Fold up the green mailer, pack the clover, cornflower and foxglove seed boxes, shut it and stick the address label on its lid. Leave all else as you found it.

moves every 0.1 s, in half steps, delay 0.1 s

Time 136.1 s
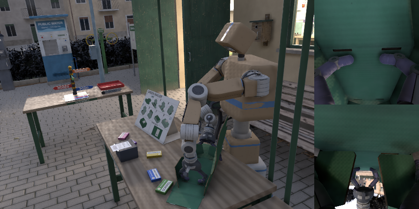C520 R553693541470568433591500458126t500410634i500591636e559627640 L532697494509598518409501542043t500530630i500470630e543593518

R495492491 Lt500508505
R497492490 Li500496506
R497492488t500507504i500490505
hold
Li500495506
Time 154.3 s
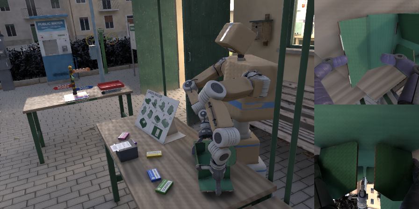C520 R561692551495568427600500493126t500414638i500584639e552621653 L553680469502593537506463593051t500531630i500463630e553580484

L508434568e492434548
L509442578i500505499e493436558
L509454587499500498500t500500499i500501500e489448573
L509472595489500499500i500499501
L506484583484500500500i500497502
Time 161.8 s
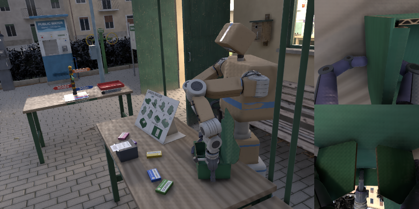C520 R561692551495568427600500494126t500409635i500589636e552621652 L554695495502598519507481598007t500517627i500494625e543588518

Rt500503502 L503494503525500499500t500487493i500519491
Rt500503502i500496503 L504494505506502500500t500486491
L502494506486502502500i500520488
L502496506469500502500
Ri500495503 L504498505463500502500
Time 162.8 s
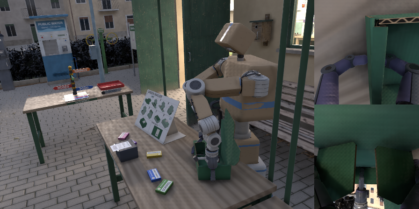C520 R561692551495568427600500494126t500410635i500588637e552621652 L554695494501600505507495600004t500516629i500495629e543589529

Rt500499500i500498501 L503506503498502501500
Rt500499499i500499500 L503506503
Rt500499499i500500501
Ri500501500
Ri500499501 Lt500491496i500515492
L504504505t500497499i500506498
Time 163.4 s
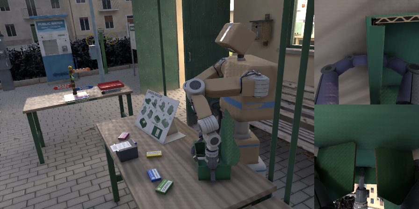C520 R561692550495568427600500494126t500408634i500590636e552621652 L554696494500600503508497600005t500517628i500496628e543590531

L504502505t500501500i500499500
Ri500499500 L502500508t500503500i500497500
L502498508t500505500i500495500
L504496507t500513501i500481501
Rt500502502i500495503 L504490505t500513502i500479502
Rt500504502i500493504 L503470503t500511502i500480502
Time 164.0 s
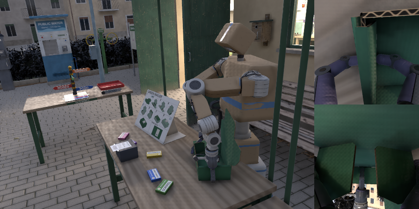C520 R561692550495568427600500493126t500408634i500590636e552621652 L554696495501600503508497600026t500526629i500484629e543590531

Rt500504502i500493504 L501446504t500506502i500494501
Ri500496503 L501424504i500501501
Rt500500501i500499501 L500410508501500502500t500499501i500504501
Ri500501500 L499412527502500506500t500497500i500503500
Rt500499500 L498424546504500507500t500495500i500508497
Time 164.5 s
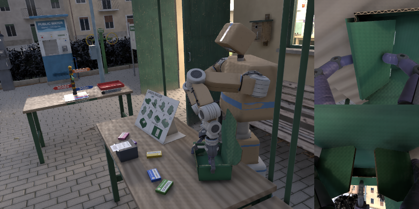C520 R561692550495568427600500493126t500409635i500587638e552621652 L554679496499600503508497600045t500535631i500473631e544578535

Ri500501499 L500454537504500505500t500489497i500516492
Ri500501499 Lt500484495i500523488
L502498508t500487495
Li500521491
Lt500499500i500514496
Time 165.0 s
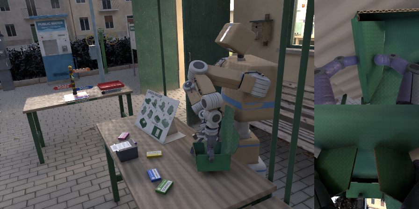C520 R561693551494568427600500492126t500406633i500591635e552622652 L553671501495600504508496600023t500520627i500480628e548569540

Lt500503501i500509498
Rt500504502i500497502 L504504507t500506502i500505500
L506516498501500496500t500506502i500504499
Rt500504503i500496503 L509532489502500491500t500505502i500503499
Rt500506504i500493505 L508540485500500492500
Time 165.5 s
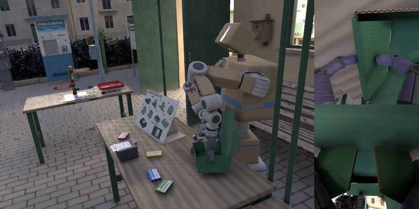C520 R561692551494568427600500492126t500407633i500591635e552622653 L553673501497600505508496600030t500525629i500479630e547570539

Rt500507505i500490506 L505540488t500502501i500502499
Rt500505503i500492504 L502540493499500498500
R502496499t500503502i500496502 L503542495t500501500e492534479
Rt500501500i500499500 L504546499502500499500i500502499
Ri500501499 L503548503t500501500
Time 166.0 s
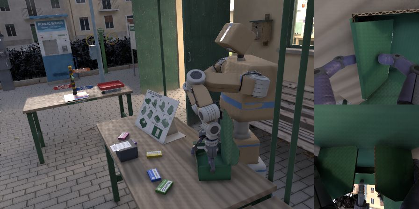C520 R561692550495568427600500493126t500409635i500587637e552621652 L554684498501600505508494600033t500527629i500478630e544579535

Rt500501500 L503546503494500502500i500501500
Rt500500501i500501500 L502540501486500502500
Rt500502502i500497503 L502526501
Rt500505503i500493504 Li500502500
Rt500504502i500494503
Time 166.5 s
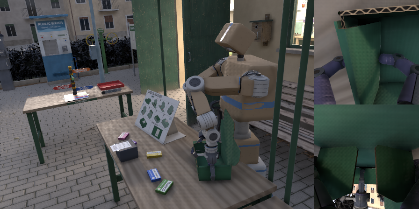C520 R561692550495568427600500493126t500409635i500589637e552621652 L554693498501600500508500600034t500528630i500477630e544588537

Ri500496502
Rt500502501i500499501 Lt500499500i500503499
Rt500501501i500500501
L502498499e496486493
Rt500500501i500499501 Li500504499e495478483
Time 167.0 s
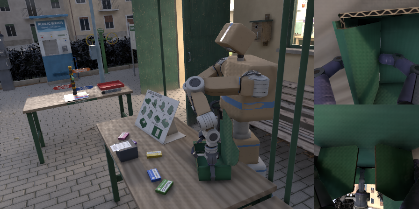C520 R561692550495568427600500493126t500410635i500589637e552621652 L554694497501600500508500600034t500528630i500477630e544588537

Lt500497500i500506498e497478480
Rt500501500i500499500 L502500499498498501500t500492497i500514494
L502502499496498501500t500486495i500521489
L504504499496498501500t500486494i500522487
Ri500499501 L504502499496498501500t500488496i500521490
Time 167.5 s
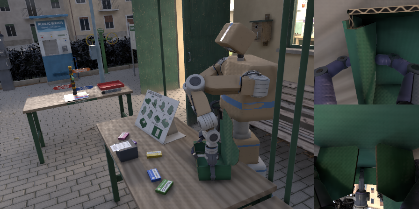C520 R561692550495568427600500493126t500409635i500590636e552621652 L554694496500600499507501600021t500522628i500484628e544585534

Ri500495503 L504500501500498500500t500492498e498498494
Rt500504503i500490506 L502500501506500500500t500494499i500516493
Ri500489506 L502498501523500500500t500492498i500518491
Ri500491505 L502498499537500498500t500491497i500519490e493508407
Ri500493504 L501498498541500497500t500489496i500520490
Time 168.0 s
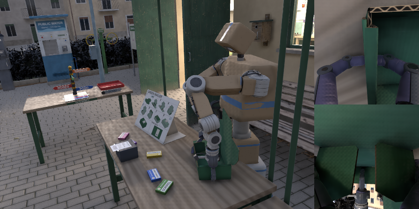C520 R561692551495568427600500493126t500409635i500589637e552621652 L555695495500600508505492600005t500513627i500492627e543585527

L501498498541500497500t500488494i500520489
Rt500504503 L502496499541500499500
L504496501533500499500t500486491
L504498501508500500500
L503498503484500500500
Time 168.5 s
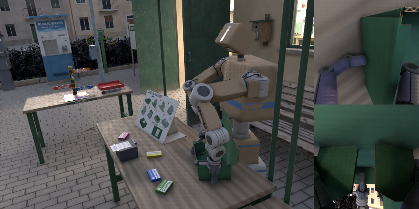C520 R561692550495568427600500493126t500409635i500589637e552621652 L554694495502593537505463593007t500515631i500492627e545589503

Rt500504502 L502500506468500503500t500485489i500519490
L502502506461502502500
L503504503461502502500
L503506503461500502500
Ri500494503 L503510503463500502500
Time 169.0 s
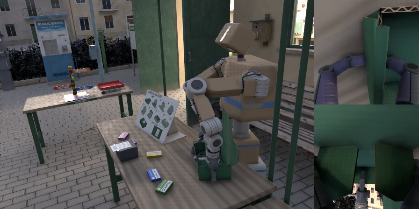C520 R561692550495568427600500493126t500409635i500588637e552621652 L554694494500600509506491599005t500514628i500493627e543586521

L502514501468500503500e513514588
L504518501475500501500t500487493i500520488e513516565
Rt500504502 L504520499482502501500e511516541
Rt500505503i500494504 L503522497e504514514
Rt500505503i500493504 L503522497t500489496e499512496
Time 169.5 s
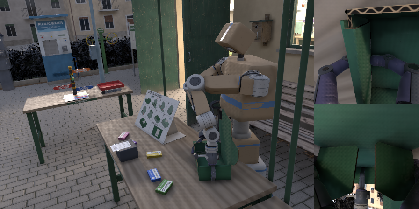C520 R561692551495568427600500493126t500410635i500587637e552621652 L554695495499599486506514599005t500513625i500491628e545587541

Rt500506504i500491505
Rt500506504i500489505
Ri500491505
Rt500504502i500493503
Rt500502501i500498502
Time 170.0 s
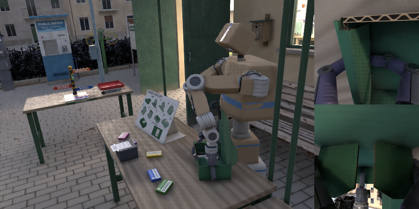C520 R561692551495568427600500493126t500412637i500586638e552621652 L554696495499599486506514599005t500512624i500491628e545587541

Rt500501500i500499501 L503514495501500498500t500491498i500520489
Rt500500501i500500501 L501508496507500488500t500493499i500517491
Ri500498501 L501502498513500480500t500494500i500515493
Rt500501500 L499502498511500472500t500495500i500513494
Rt500501500i500498501 L500500500504500470500i500511495
Ri500499501 L502500501500500469500t500495499i500510496
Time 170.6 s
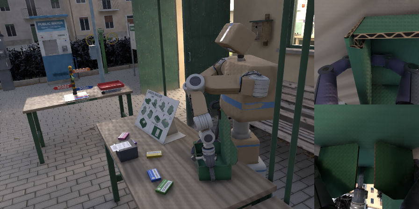C520 R561692550495568427600500493126t500410636i500588637e552621652 L555696494512599493506507600005t500513627i500492628e544585536

Ri500498501 L502500501497500468500i500509496
Rt500503502i500495503 L502500501497500468500
Ri500494503 L502500501498500469500t500496498i500508496
L502500501499500473500
L502502501499500480500i500508497
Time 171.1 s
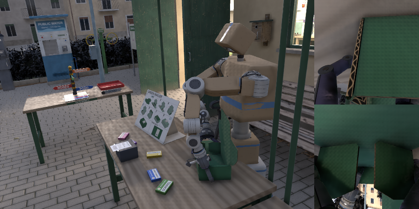C520 R561692550495568427600500493126t500411636i500588637e552621652 L555696494540592492508505600005t500513628i500492629e544589534

Ri500497502 L504506501499500488500
L504510501e501526496
L502516501499500496500
Rt500502501 L502518501
Rt500501501i500498501 L502516501500500494500t500497499i500508496
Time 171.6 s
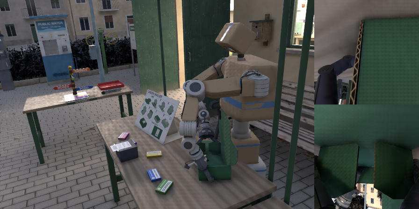C520 R561692550495568427600500493126t500411636i500587638e552621652 L555696494547588492508505600005t500513627i500492629e544592532

Ri500499501
hold
Rt500501500i500500501
Ri500499500
Rt500499500i500499500
Rt500499500i500499500 L505516503
Rt500501501i500499501 L505518503
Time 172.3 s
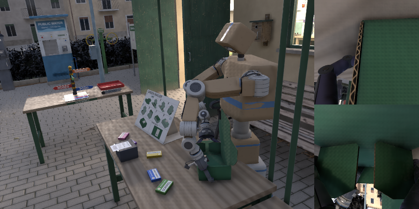C520 R561692550495568427600500493126t500410636i500588637e552621652 L555696494546588492508505600005t500513627i500492629e544592532

L504522501
L504524501e504532491
L505524503e502538493
L505524503
hold
